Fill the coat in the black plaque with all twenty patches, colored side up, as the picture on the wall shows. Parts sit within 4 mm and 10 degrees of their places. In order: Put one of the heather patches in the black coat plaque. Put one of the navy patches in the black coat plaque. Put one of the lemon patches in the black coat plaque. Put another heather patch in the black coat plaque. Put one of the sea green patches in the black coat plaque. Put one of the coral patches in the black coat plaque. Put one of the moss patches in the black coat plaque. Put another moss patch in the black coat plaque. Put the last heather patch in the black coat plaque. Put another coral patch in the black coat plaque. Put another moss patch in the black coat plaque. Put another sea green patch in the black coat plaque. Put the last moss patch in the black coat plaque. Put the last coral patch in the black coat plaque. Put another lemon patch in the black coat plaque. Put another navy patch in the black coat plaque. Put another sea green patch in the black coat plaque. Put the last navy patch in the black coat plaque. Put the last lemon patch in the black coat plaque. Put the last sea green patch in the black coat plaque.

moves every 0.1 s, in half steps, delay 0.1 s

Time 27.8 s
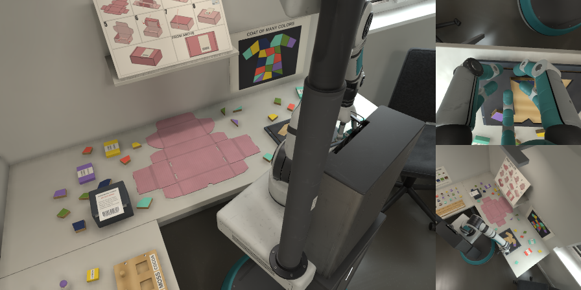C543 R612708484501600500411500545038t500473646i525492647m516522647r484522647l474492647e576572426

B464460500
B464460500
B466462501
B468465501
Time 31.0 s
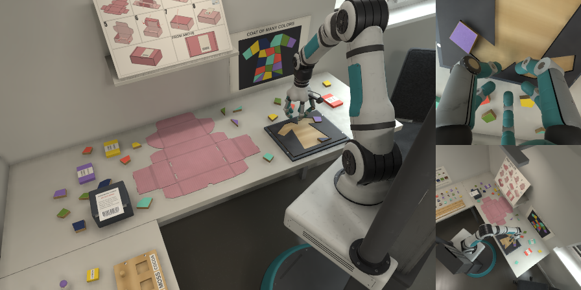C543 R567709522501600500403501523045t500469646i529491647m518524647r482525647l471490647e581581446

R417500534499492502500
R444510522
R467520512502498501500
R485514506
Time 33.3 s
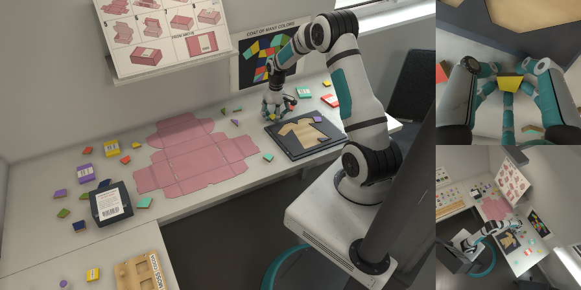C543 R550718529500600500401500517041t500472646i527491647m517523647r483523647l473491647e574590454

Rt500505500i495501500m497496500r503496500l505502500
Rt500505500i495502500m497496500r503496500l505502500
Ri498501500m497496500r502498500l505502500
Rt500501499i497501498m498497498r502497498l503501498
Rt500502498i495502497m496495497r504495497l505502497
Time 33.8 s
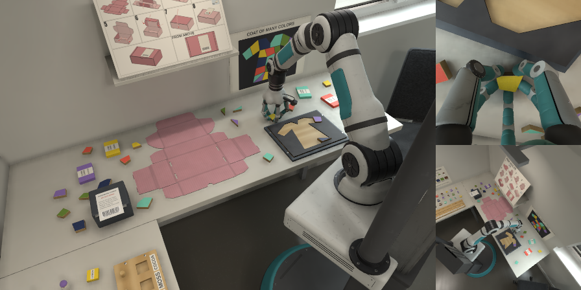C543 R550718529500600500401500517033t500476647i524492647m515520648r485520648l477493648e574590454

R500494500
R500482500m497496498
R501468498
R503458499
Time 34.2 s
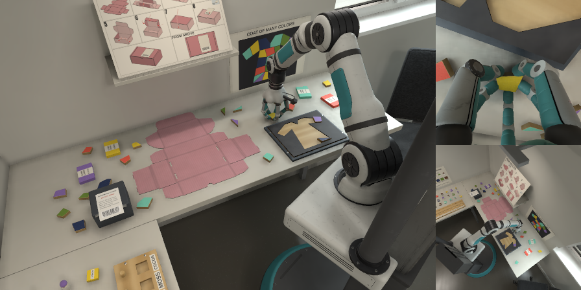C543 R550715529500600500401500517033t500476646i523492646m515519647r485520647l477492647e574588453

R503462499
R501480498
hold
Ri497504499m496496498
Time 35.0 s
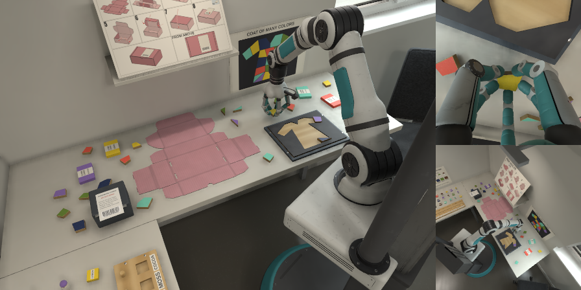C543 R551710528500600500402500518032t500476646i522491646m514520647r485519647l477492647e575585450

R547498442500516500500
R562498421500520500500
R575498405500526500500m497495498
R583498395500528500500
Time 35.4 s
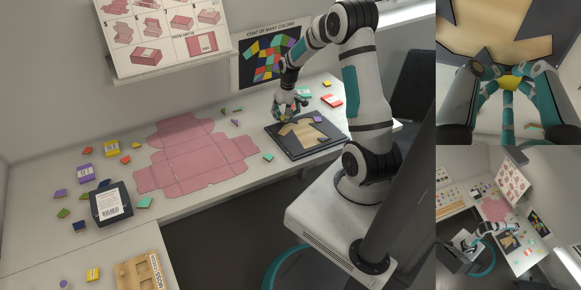C543 R564710512499600500405499533032t500476646i523492646m514520646r485519647l477492646e581577440

R584498393500528500500
R577498401498528499500
R568498415499524497500
R550502437499518497500
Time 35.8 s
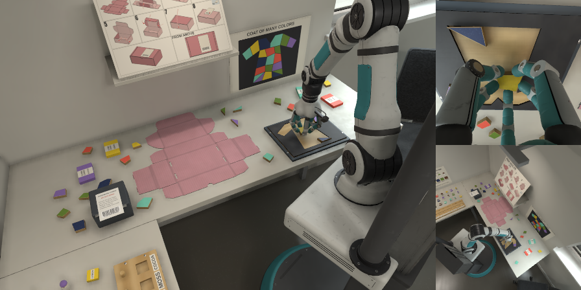C543 R580710491500600500414499551033t500476646i523492646m515520647r485519647l477492646e589569426

R533506458498510499500
R518510478498506499500
R507514492
R501516498
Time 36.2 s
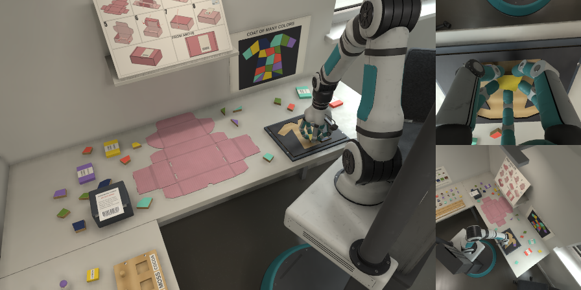C543 R585712485500600500417500556033t500476646i523492646m515520647r485519647l477492646e590568425

R500512500
R500506500t500501500i499502500m498497499r502498499l502501499
Rt500499500i499500500m500499500r500499500l500499500
Ri501500500m500501500r500501500l499500500
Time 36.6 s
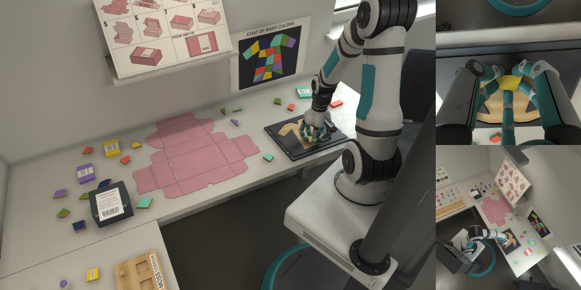C543 R585714485500600500417500556033t500476646i523491646m515520647r485520647l477492646e590569426

Rt500499500m500501500r499501500l499500500
Rt500499500i502500500m501501500l499500500
Rt500498500m501501500r499501500l499499500
Rt500498500i503499500m502502500r499502500l498499500
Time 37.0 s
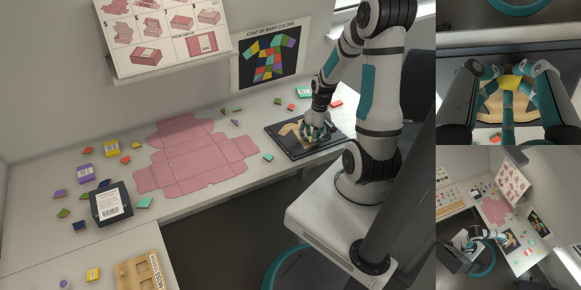C543 R585714485500600500417500556036t500475646i524491646m516522647r484521647l476492647e590569426

Rt500498500i502500500r498503500l497499500
Rt500498500i502500500
Rm500501499
Ri501500500r500501499
Rt500499501
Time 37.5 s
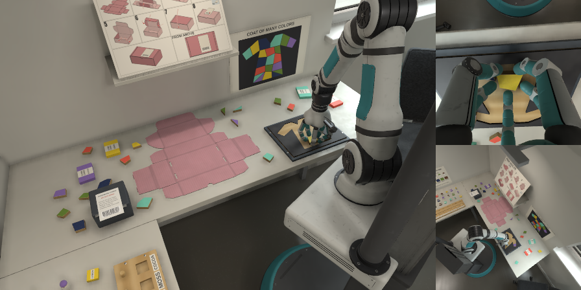C543 R585714485500600500417500556042t500471646i527491646m517523646r483524646l473491647e590569426

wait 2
R500498500497500495500
R500494500489500484500
R499492502483498475500
R499492502482500471500
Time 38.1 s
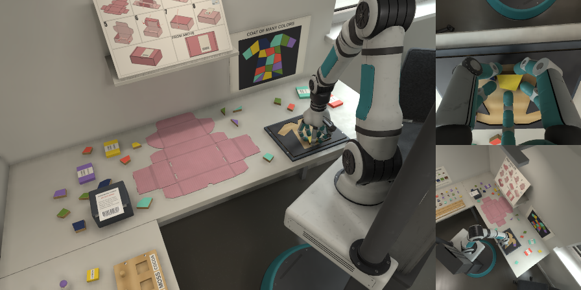C543 R585713485508600494417510555042t500471647i527491646m517524646r483524646l473491647e588570429

R503494499487500477500
R506496494
R509498490499500497500
R509500490
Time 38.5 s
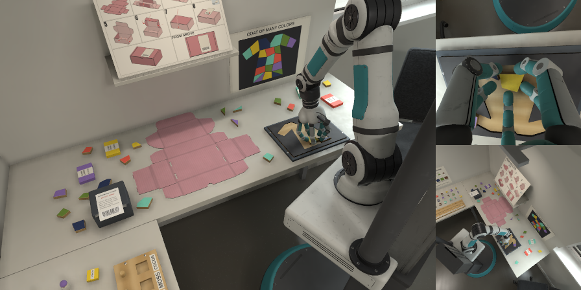C543 R586712484521597486419525554042t500471647i527491646m517524646r483524646l473491647e585571431

R508500490
R508498490
R509498492
R508498496
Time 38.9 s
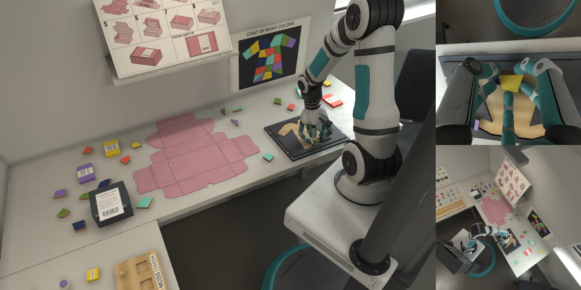C543 R587712482521597486419525554042t500471647i527491646m517524646r483524646l473491647e586571430

hold
hold
R497500501
R495500503
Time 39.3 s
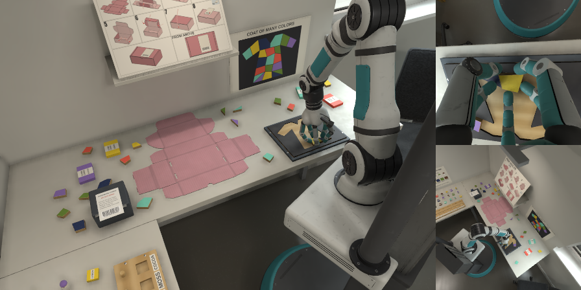C543 R588712482521597486419525554042t500471647i527491646m517524646r483524646l473491647e586571430

hold
R500498500
hold
hold
R500488500
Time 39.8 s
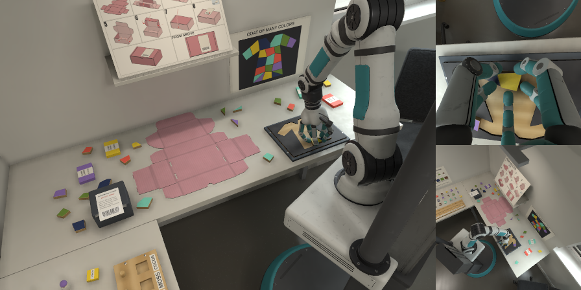C543 R587712483521597486419525554042t500471647i527491646m517524646r483524646l473491647e586571431

R500478500t500502500i499501501m500499501l502501500
R490480505501498503500t500506500i496502501m498496501r502497501l505502500
R475486511502494507500t500507500i492503500m495493500r505494501l508503500
R452492524504490512500i494502500m496495500r506491501l505502500
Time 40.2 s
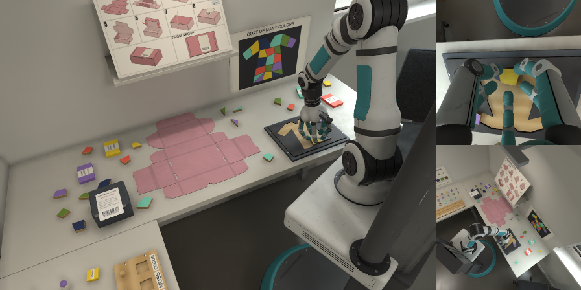C543 R585709484519597488418523552035t500476647i524492647m515521647r484522647l476492647e586570428

R429496538508486515500t500506500i494502500m496495500r503495500l505502500
R406498549512482521500i496502500m497496500r503495500l504501500
R391500555513478523500t500504498i494502497m496495497r503496497l506502497
R384500559515476526500t500501499i498501499m499498499r502498499l502500499
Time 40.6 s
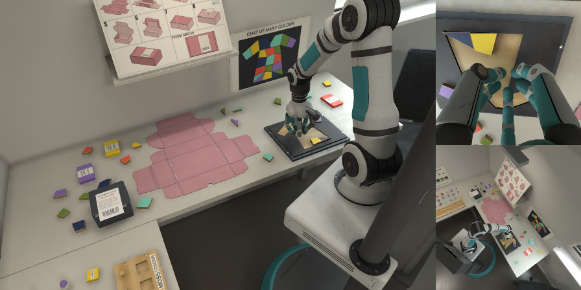C543 R565708494507600497410507542022t500482647i518494647m511515647r488515647l482494647e581571430

R383498561517476526500l501500500
R384498559519478525500t500500501m500501501
R384498559520478523500
R383498561522476524500
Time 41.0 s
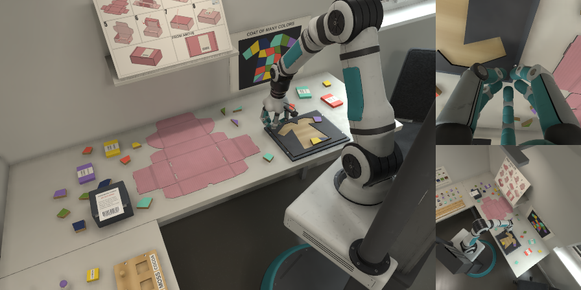C543 R539708508489599509404487526020t500482647i517495646m511515646r489515646l483494646e575575435

R383498561522476524500
R386500559522478522500
R388500558525480521500
R401498552522482518500
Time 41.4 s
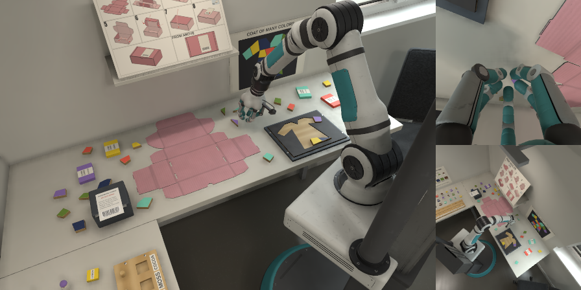C543 R513709521472594521405470506020t500482647i517495646m510515646r489515646l483494646e567581441

R419500541518484514500
R446506529513490511500
R469514517508494507500
R487510508
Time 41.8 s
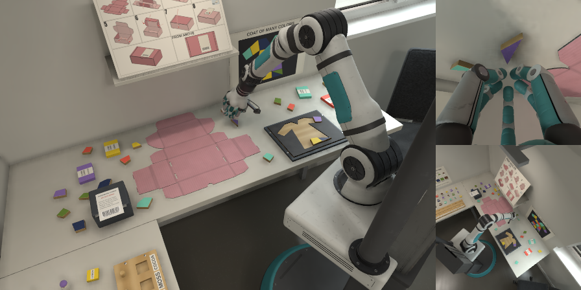C543 R500710528463589527407463495020t500482647i517495646m510515646r489515646l483494646e562586445

hold
R502496501501500503500
hold
hold
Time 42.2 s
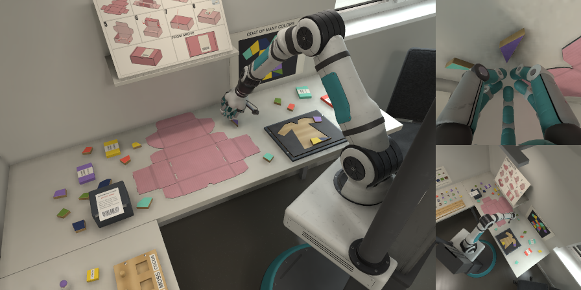C543 R499710528462588527408462494020t500482647i517495646m510515646r489515646l483494646e562587446

R494506504
R489512509
R489518507
R497520503
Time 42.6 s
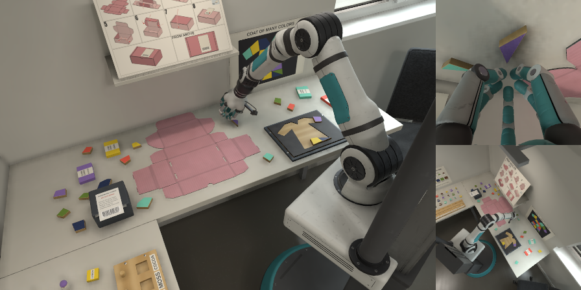C543 R497713530462588527408462494020t500482647i517495646m510515646r489515646l483494646e560589448

R500518500
R502512501
R505504497
R508500494
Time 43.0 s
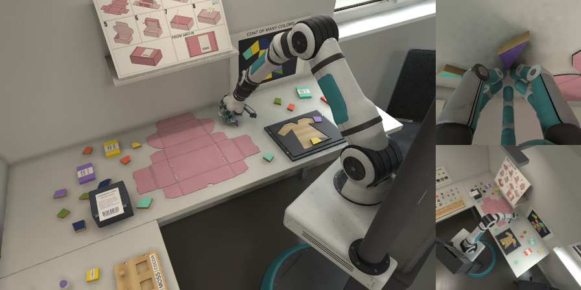C543 R497716530462588527408462494020t500482647i517495646m510515646r489515646l483494646e559591449

R516498489
R522498484
R530496480
R533498475
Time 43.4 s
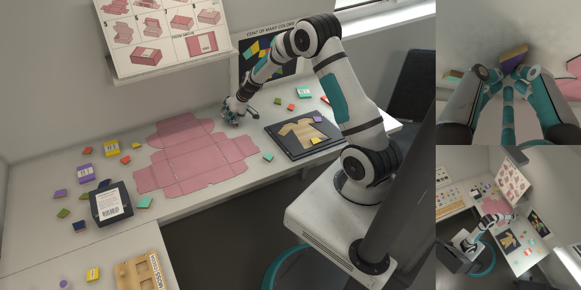C543 R501716527462588527408462494020t500482647i517495646m510515646r489515646l483494646e561588447

R537498472
R536500474
R532498479
R527500482
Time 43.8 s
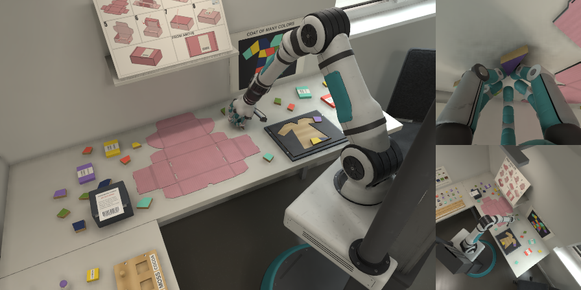C543 R509716522462588527408462494020t500482647i517495646m510515646r489515646l483494646e565585445

R517498487
R509498490
R503492499
R497482503
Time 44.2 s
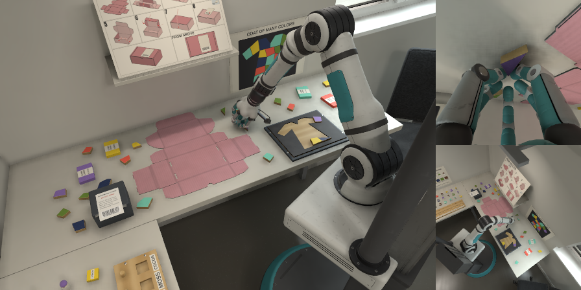C543 R511716520462588527408462494020t500482647i517495646m510515646r489515646l483494646e566583444

R497468503
R500460500
R501472498
hold
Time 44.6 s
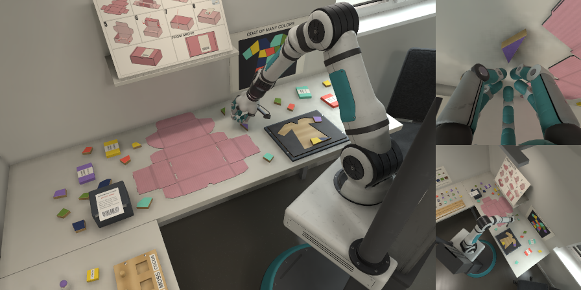C543 R510709520462588528408462494020t500482647i517495646m510515646r489515646l483494646e567581441

R500498500
R502498501
R503498499t500498500i502499500m501501500r499501500l498500500
R506494494499496496500t500494500i505498500m503504500r497504500l495499500
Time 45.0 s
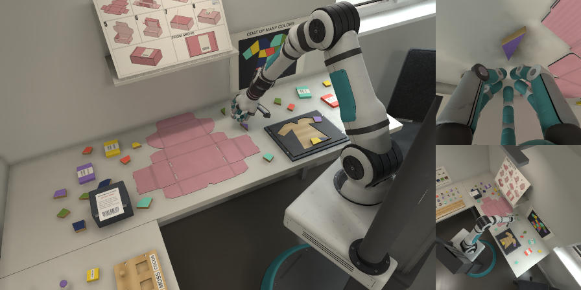C543 R510709521462588527408462494020t500482647i517494646m510515646r489515646l483494646e567581441

R512492489497488489500t500493500i507498500m505505500r496506500l493498500
R523494482497478478500
R533496475494470468500t500497500
R544496468489460463500
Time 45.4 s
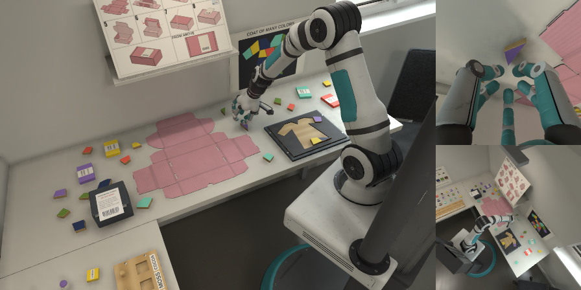C543 R515708517472594520405476481033t500475647i524493646m515520646r486520646l476493646e568579439

R547498467486452460500m500501500
R521498486485454461500
R492500506485462468500
R481512513488474479500
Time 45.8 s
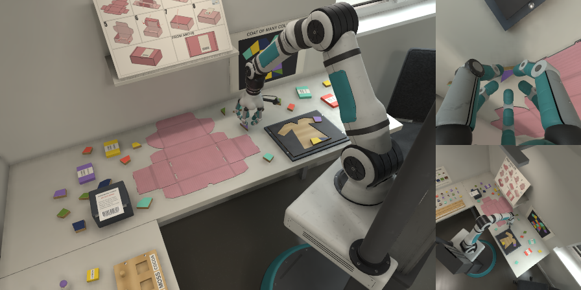C543 R520708513495600504412497452035t500475647i524492646m515520646r485520646l476492647e564583442

R486520510491484489500
R494514504
hold
hold
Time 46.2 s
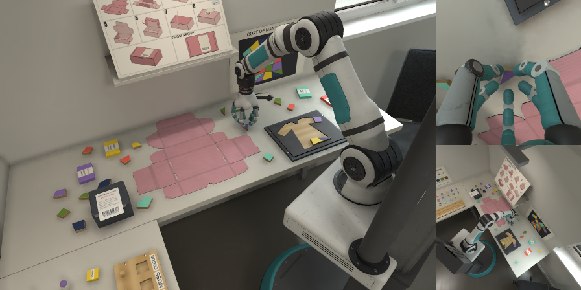C543 R518712515500600500416500446035t500475647i524492646m515520646r485520646l476492647e561587445

hold
R501514498
R501530498
R501532498
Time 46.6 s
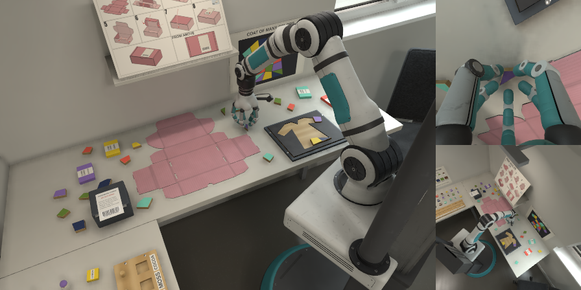C543 R518715514500600500416500446035t500475647i524492646m515520646r485520646l476492647e560588446

R502522501
R503510499
hold
hold
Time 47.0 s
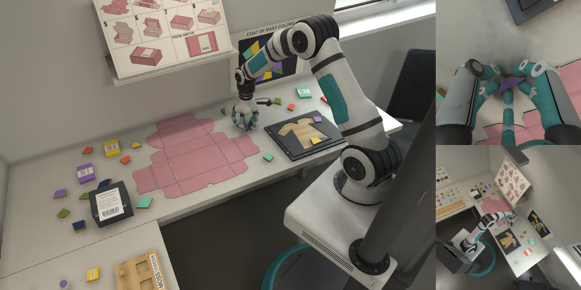C543 R518718514500600500416500446035t500475647i524492646m515520646r485520646l476492647e559590448

Rt500502500i499500500m499499500r501499500l502500500
Rt500505500i496501500m497496500r503496500l505501500
hold
Rt500505500i496501500m497496500r503496500l505502500
Rt500505500i496501500m497496500r503496500l505502500
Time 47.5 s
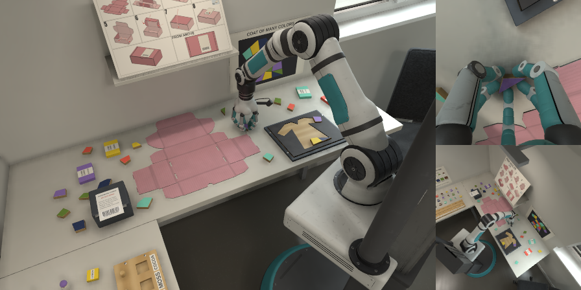C543 R518718514500600500416500446027t500479647i521493646m513517647r487517647l480493647e559590448

Rt500505500i496501500m497496500r503496500l505502500
Rt500501499i499501499m499499499r501499499l502501499
Rt500503498i495502497m497495497r503495497l505502497
R501498498
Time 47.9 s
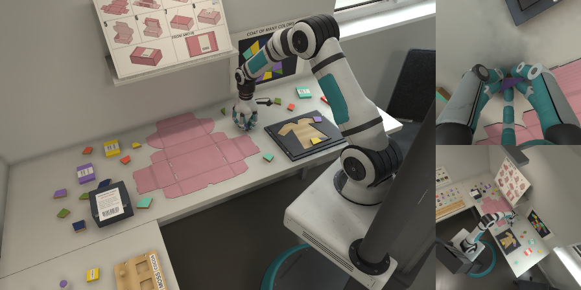C543 R518718514500600500416500446023t500481647i520493647m511516647r489516647l482494647e559590448

R500488500i496502498r502495497
R502476501m498496498
R503464499
R503460499
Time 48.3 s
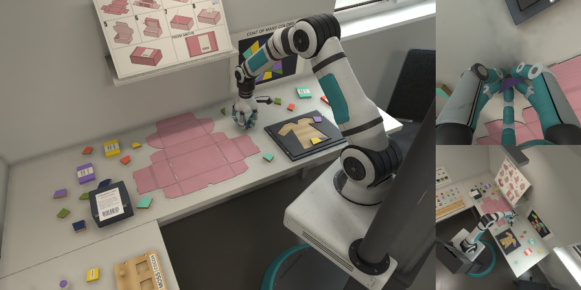C543 R518714514500600500416500446022t500482647i519493646m511516647r489516646l482494647e560588446

R500472500
hold
hold
R503498499
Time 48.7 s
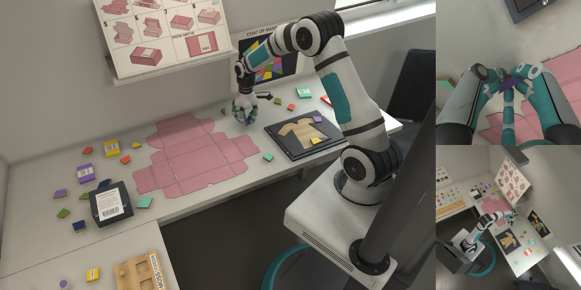C543 R518711514500600500416500446022t500482647i519493646m511516647r489516646l482494647e561587445

R505498497
R513496494500504500500
R523494487500512500500m499495498r501496499
R544494474500526500500
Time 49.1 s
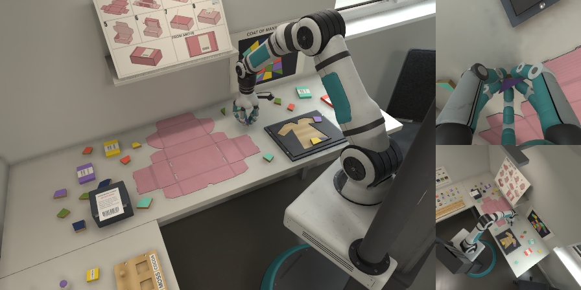C543 R520710513500600500414500450022t500482647i519493646m511516647r489516646l482494647e562585444

R565498462500538500500
R585498452500550500500
R600498444500558500500
R608498439498562499500
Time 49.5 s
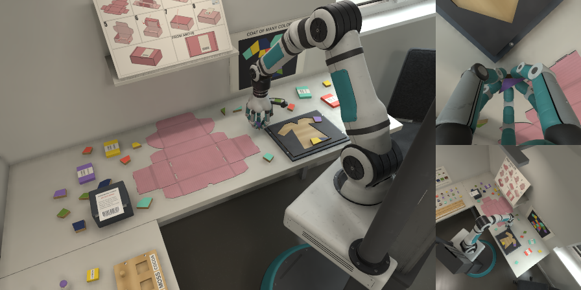C543 R537710504499600501402500483022t500482647i519493646m511516647r489516647l482494647e571577437

R609498437498564499500
R608500439499564497500
R604500439501562498500i497503499r501495498l504503498
R591498448500552500500
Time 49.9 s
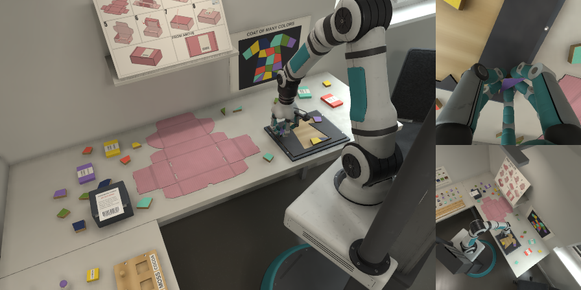C543 R560710490500600500405500530022t500482647i519493646m511516647r489516647l482494647e581570427

R573498459498542499500
R549502474499528497500
R528508484501516498500
R513514492500508500500
